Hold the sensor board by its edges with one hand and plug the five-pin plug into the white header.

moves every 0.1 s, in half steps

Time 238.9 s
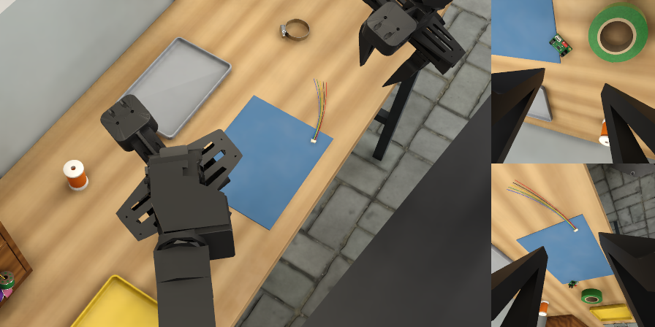C560 R548683393472596494567515427041 L485689348496592538414516451045

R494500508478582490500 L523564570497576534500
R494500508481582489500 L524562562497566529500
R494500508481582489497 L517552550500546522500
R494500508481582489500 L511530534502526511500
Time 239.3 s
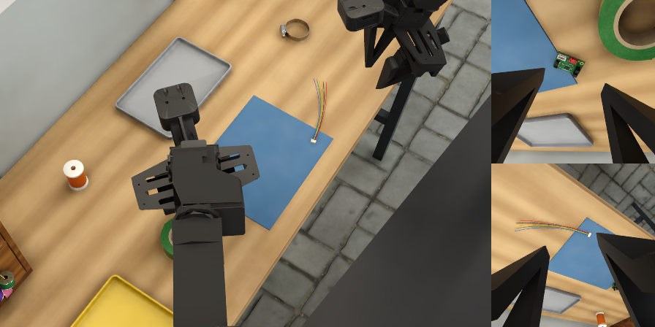C560 R548685394477597496525501403038 L488701356495593536401501484045

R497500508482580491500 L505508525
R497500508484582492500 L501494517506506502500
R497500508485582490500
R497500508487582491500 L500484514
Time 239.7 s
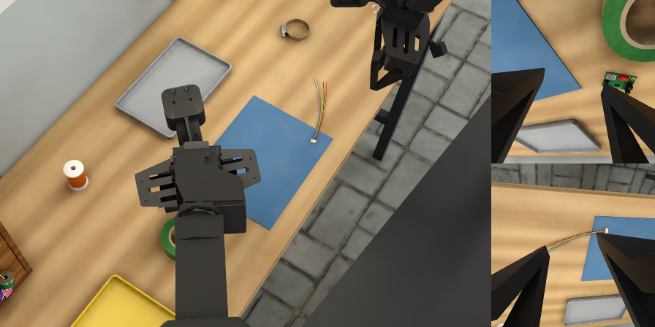C560 R549686395482598496483493402038 L489703357495593536401500487045

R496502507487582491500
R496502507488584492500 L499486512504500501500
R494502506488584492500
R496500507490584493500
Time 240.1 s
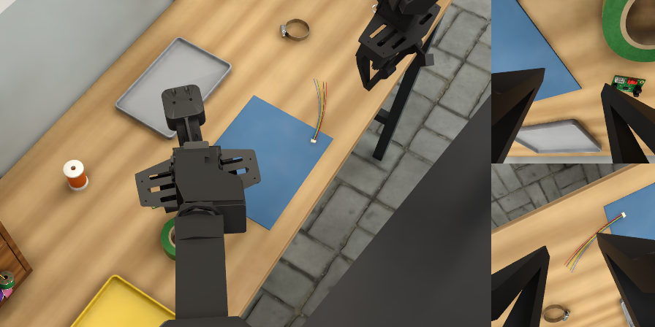C560 R550689396488599498433490427038 L489703357495593536401499488045

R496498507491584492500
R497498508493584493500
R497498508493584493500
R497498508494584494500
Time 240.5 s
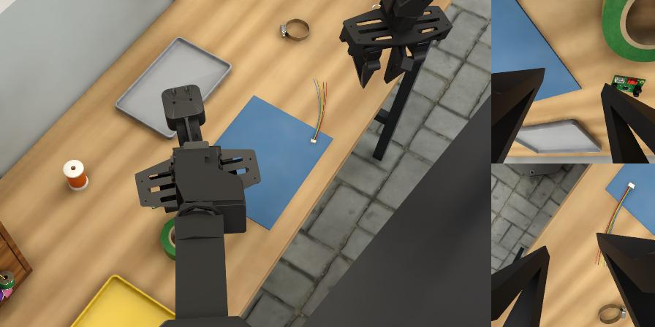C560 R551691397493600499405493469038 L489703357495593536401499488045

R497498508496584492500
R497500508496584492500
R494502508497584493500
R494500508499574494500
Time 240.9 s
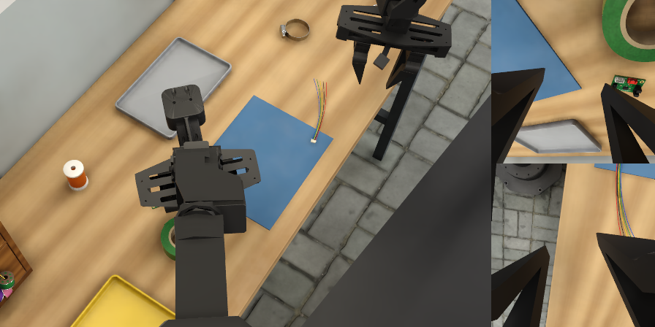C560 R551692399498600499402498518038 L489703357495593536401499488045

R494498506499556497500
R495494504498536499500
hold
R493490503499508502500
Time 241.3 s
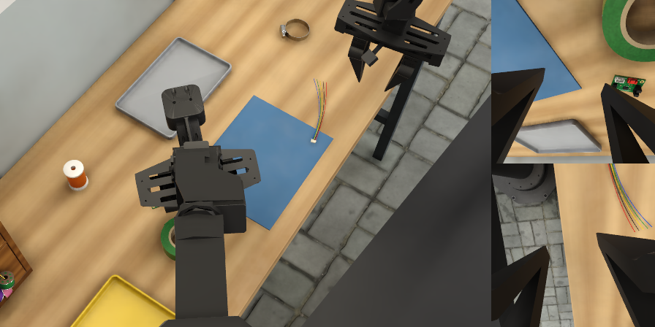C560 R552693399500600499407501537038 L489703357495593536401499488045

hold
L501484510504500501497
L491484511504496501500
L476484511503490502496
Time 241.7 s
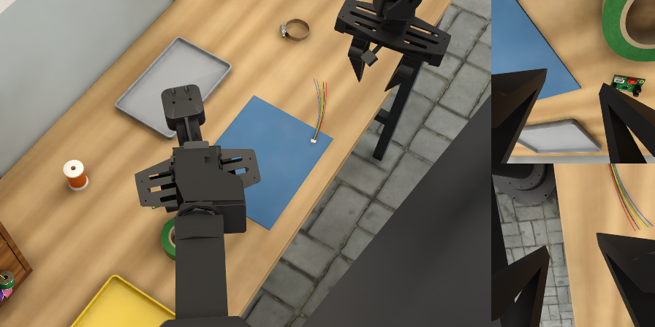C560 R552693399501600499407501538038 L488703357495593536401499487040

L455486513505484503500
L436488517505478503500
L427494519507476504500
L428504522507476504500
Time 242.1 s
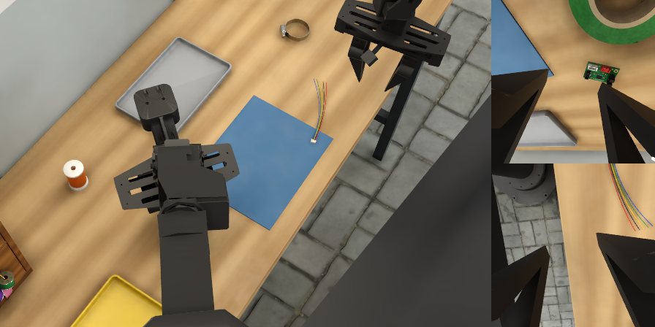C560 R552693399501600499407501538038 L479704358489593535403498475040

L442510522507484504500
L460512524507490504500
L477504521
L488496518
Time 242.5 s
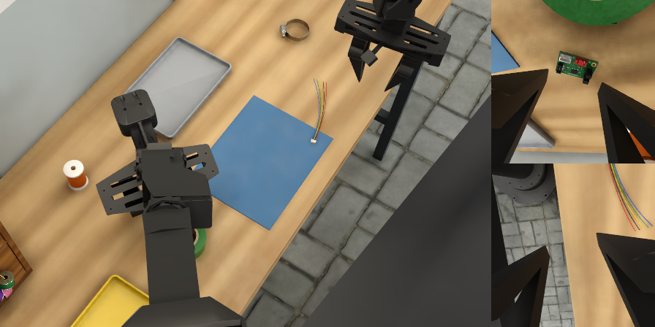C560 R552693399501600499407501538038 L474708359485593535405496469040

hold
hold
hold
L499488509502500504500
L503492507501502506500
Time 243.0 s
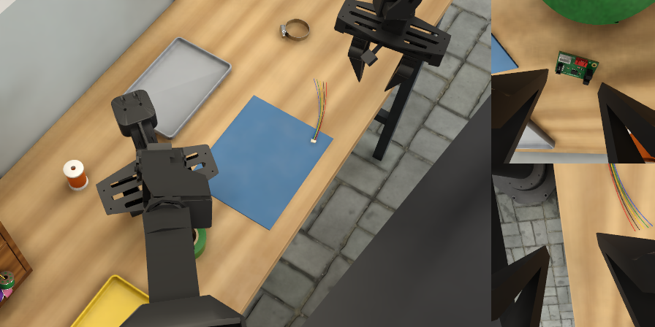C560 R552693399501600499407501538038 L473708359485593535405496469040

L505500503498502506500
L507508504
L504510501499502502500
L502508501
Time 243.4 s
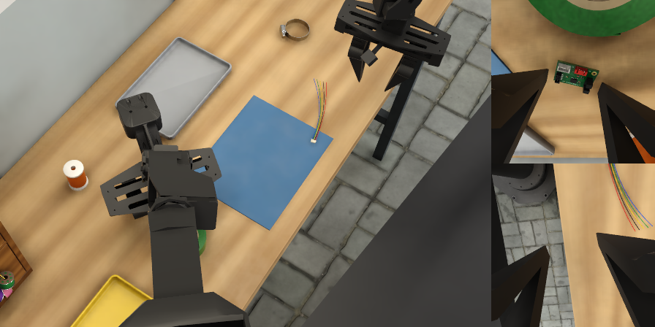C560 R552693399501600499407501538038 L474710359483593533405493470040

hold
hold
L502498501500500500490
hold
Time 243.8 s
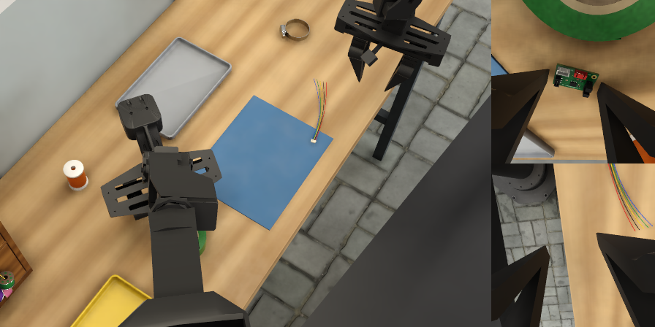C560 R552693399501600499407501538038 L474711359483593533405493470032

hold
hold
L502498501500500500494
hold
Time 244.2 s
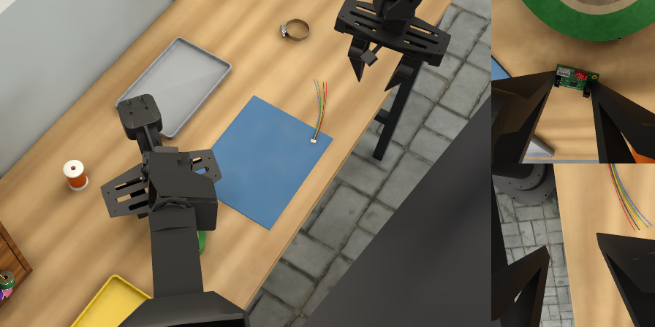C560 R552693399501600499407501538038 L474711359483593533405493470029

hold
hold
hold
L502498501500500500490
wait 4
L506474513499490497500
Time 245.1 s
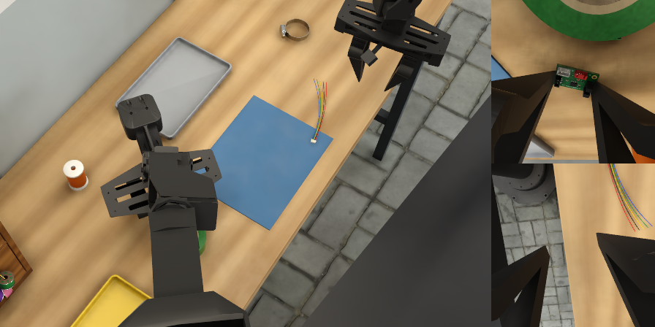C560 R552693399501600499407501538038 L474711359483593533405493470029

L512450525499476494500
L526436537496454492500
L542438545494436491500
L550452543493422493500
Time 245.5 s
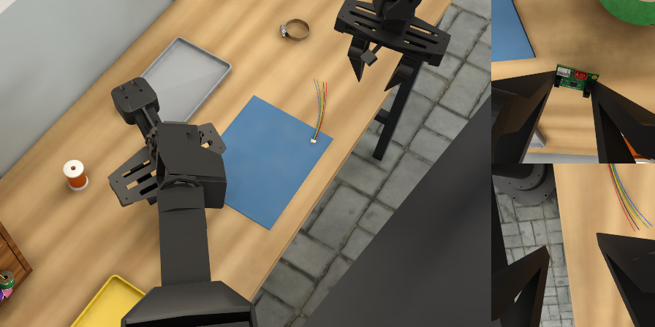C560 R552693399501600499407501538038 L476705362481595525414496449029

L555464539493418496500
L555472532496416499500
L557478526498416503500
L557484519499414509500
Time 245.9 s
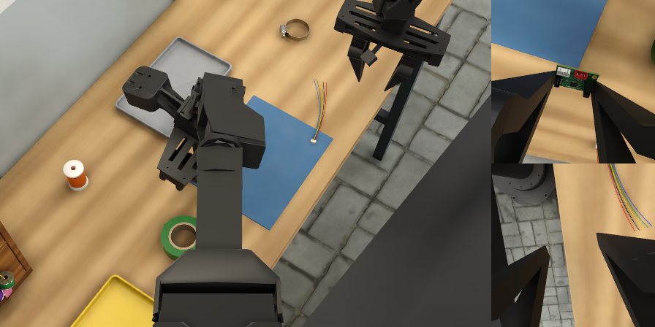C560 R552693399501600499407501538038 L485703367474596509450495414029

L559492513501416513500
L559500508503416517500
L560506507507420519500
L547514505508438517500
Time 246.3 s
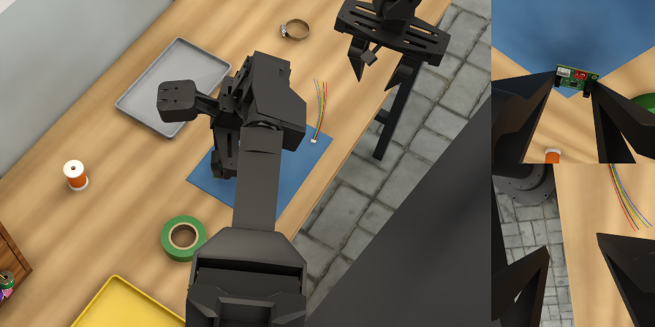C560 R552693399501600499407501538038 L495705367466594494498493400029

L534518503507458514500
L517518504
L505514503
L501508503
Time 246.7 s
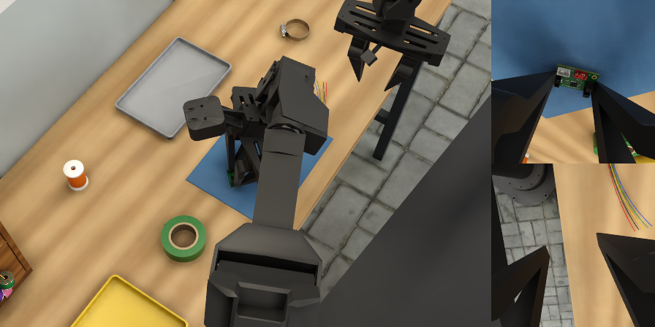C560 R552693399501600499407501538038 L499710367462592488517495402029

L501510503503500499500
hold
hold
L500510500498500499500
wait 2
L501510498498500499515
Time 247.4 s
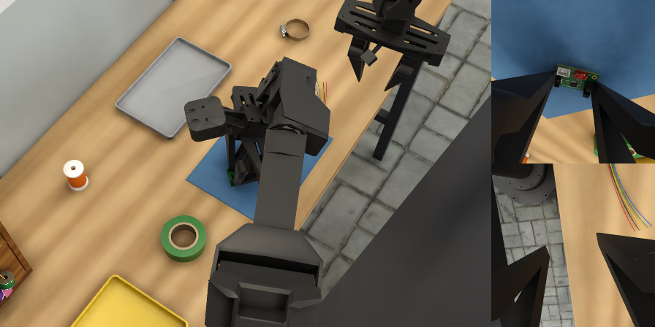C560 R552693399501600499407501538038 L499710367461592489517496402029

hold
hold
hold
L498506503502500497500
L496482509506502492500
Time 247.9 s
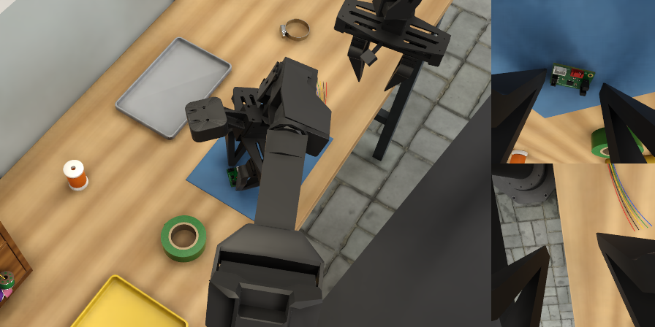C560 R552693399501600499407501538038 L500710367461591489518495402042

L496456514512502482500
L494448516518502462500
L494444513525500445500
L494444513527498431500
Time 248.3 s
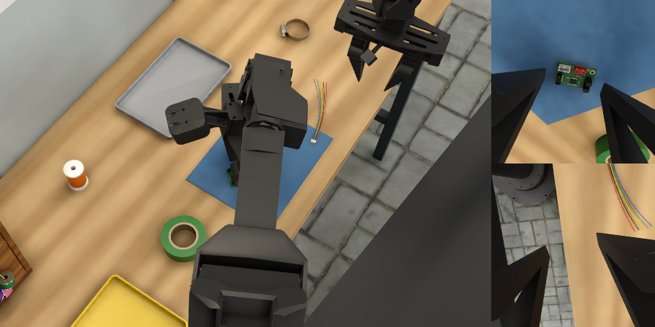C560 R552693399501600499407501538038 L500708367481598493515496401044

L492450512528498425500
L496458509526498421500
L501464510526498421500
L502478508523496422500
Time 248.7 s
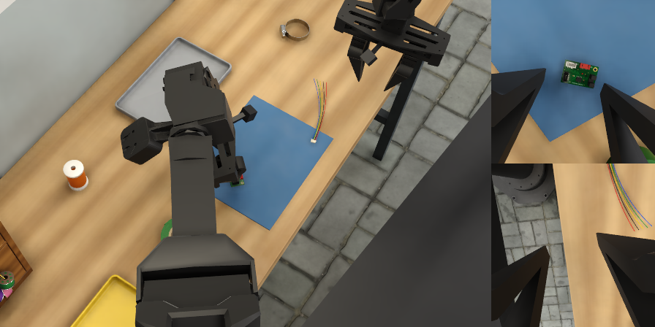C560 R552693399501600499407501538038 L499707367519598501514499401044

L503490507519496424500
L504490505516496436500
L503492502511496452500
L507494500
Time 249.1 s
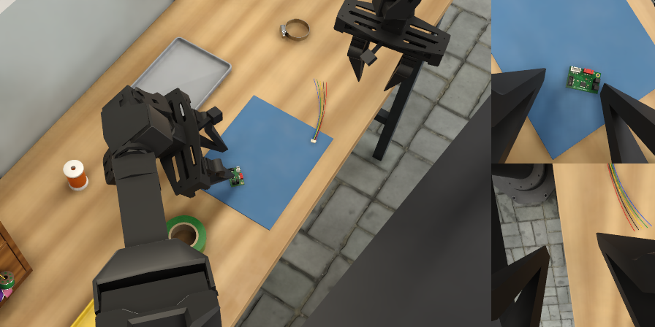C560 R552693399501600499407501538038 L498708368554583510515502401044

L510492499503500485500
L507490500
hold
L503490499
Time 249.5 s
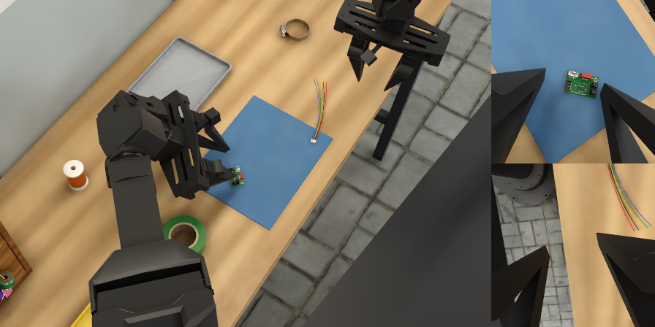C560 R552693399501600499407501538038 L499708368557581510515502401044

L508484496505500503500
L513482492506500506500
L513496492
L511506498505500503500
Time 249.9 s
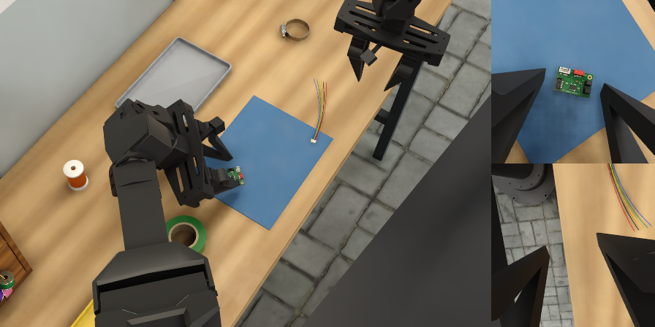C560 R552693399501600499407501538038 L500711366556582509516500401044

L507510500
L503506502
L503504502
hold
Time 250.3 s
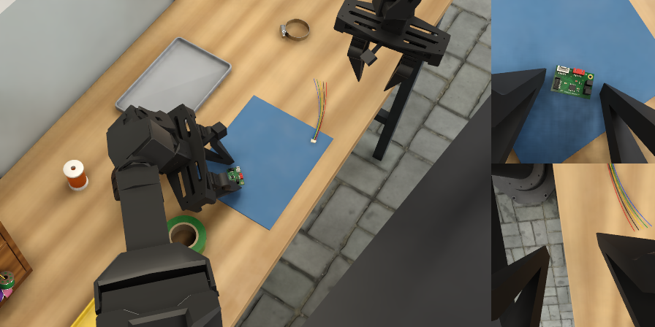C560 R552693399501600499407501538038 L501713365556582510515502401043

hold
L503500502500500500486
hold
hold
hold
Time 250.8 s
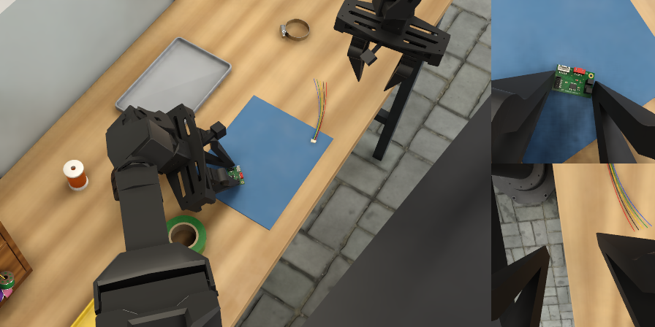C560 R552693399501600499407501538038 L501713366556582511516502401030

L504500501499500502490
L504500501499500502490
L503500499499500502490
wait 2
R476488486501500503492 L502454504504504498500
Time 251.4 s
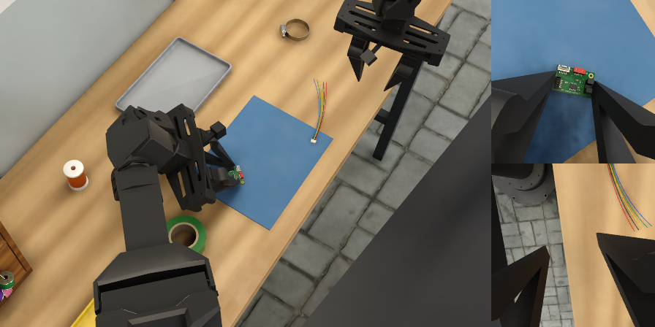C560 R551693399501600499407501538038 L501713366556582511516502401029

R456488473501500503484 L505410503506508492500
R432496455 L515386488503524478500
R417506440502498504497 L521376473501540462500
R413520432 L517382456501552452500
